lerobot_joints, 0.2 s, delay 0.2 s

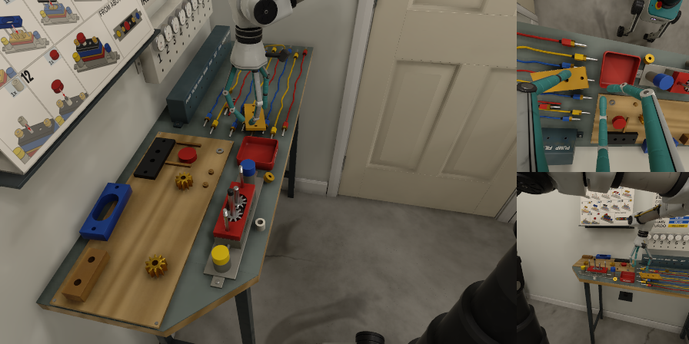R joints 70 71 -89 103 84 -70 -37, 514 -425 84, 2 11 -99, 36 93 11, 58, tips 0 -76 199, 13 8 200, -13 8 200. Torso joints 503. Base. Camera 314 303 663, 17 -67 -72, -98 -21 -3
{"j1.pos": 70.0, "j2.pos": 71.1, "j3.pos": -88.5, "j4.pos": 102.9, "j5.pos": 84.1, "j6.pos": -69.9, "j7.pos": -37.1, "grip.pos": 33, "thumb_x.pos": 0.0, "thumb_y.pos": -75.7, "thumb_z.pos": 199.2, "index_x.pos": 13.4, "index_y.pos": 8.0, "index_z.pos": 199.6, "middle_x.pos": -13.1, "middle_y.pos": 7.9, "middle_z.pos": 199.8, "t1.pos": 503.1, "forward.pos": 0.0, "left.pos": 0.0, "turn_left.pos": 0.0}

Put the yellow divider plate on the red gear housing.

{"j1.pos": 67.4, "j2.pos": 66.5, "j3.pos": -85.7, "j4.pos": 80.9, "j5.pos": 91.6, "j6.pos": -68.8, "j7.pos": -17.4, "grip.pos": 33, "thumb_x.pos": 0.0, "thumb_y.pos": -76.4, "thumb_z.pos": 199.3, "index_x.pos": 13.5, "index_y.pos": 8.2, "index_z.pos": 199.3, "middle_x.pos": -12.8, "middle_y.pos": 8.1, "middle_z.pos": 199.5, "t1.pos": 503.1, "forward.pos": 0.0, "left.pos": 0.0, "turn_left.pos": 0.0}
